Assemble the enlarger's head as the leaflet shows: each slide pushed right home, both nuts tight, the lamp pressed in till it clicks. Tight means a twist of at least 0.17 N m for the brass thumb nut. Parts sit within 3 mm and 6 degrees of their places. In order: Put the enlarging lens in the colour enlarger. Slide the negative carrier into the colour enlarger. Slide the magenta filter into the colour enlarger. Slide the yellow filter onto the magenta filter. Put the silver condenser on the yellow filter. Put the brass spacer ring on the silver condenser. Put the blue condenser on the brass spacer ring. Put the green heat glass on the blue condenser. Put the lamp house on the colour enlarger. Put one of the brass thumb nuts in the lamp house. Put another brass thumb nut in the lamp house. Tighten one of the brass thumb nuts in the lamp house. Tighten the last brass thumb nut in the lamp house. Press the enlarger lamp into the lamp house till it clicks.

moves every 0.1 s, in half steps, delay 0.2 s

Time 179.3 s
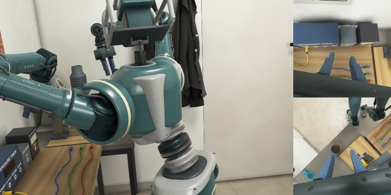C516 R449560589519597488448500415041e514505589 L390572494457589512527500596039e395521415

R450502529500536500500e456512509 L544482586499536494500
R449504526500536500500e457514507 L541484587497536493500
R451508523500538500500e458518508 L538488587497536493500
R451512520500538500500e460522510 L538492587497534493500
R448514516500536500500e460524510 L535496588494534494500
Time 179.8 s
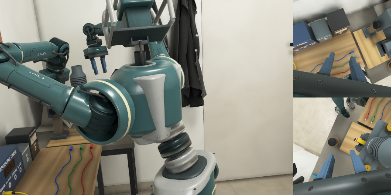C516 R435561597514597482421500438041e501509591 L402567518468592522558501582039e395518435

R451516513500536500500e459518504 L534500590494536494500
R450520510500536500500e462522506 L529506591494536494500
R451522506498538499500e463524505 L526510591494534494500
R450526503497538501500 L524514590494534494500
R450526500499536502500 L520518585495532497500
